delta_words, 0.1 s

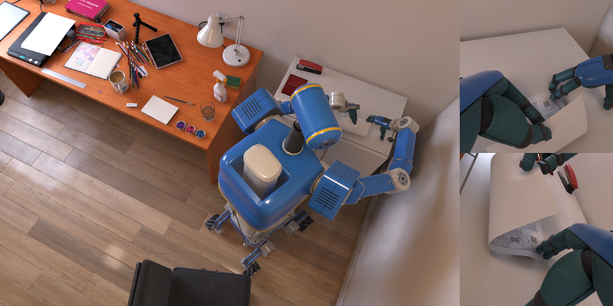R 760 1575 849, 0 100 2, -54 -2 84, 96, tips 15 -12 123, 21 106 124, 4 107 126. L 634 1500 861, 43 75 -51, -43 -32 -84, 0, tips 15 -39 125, 16 -53 126, 6 -45 63. Base. Camera 2389, -1 91 41, 100 1 0

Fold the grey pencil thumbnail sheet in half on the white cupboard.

R down 3 near 1 tipnear 1t500500500i500500500m501498501 L right 11 down 6 away 22 tipnear 6 tipleft 3t501486495i502513495m500500500 B500500500
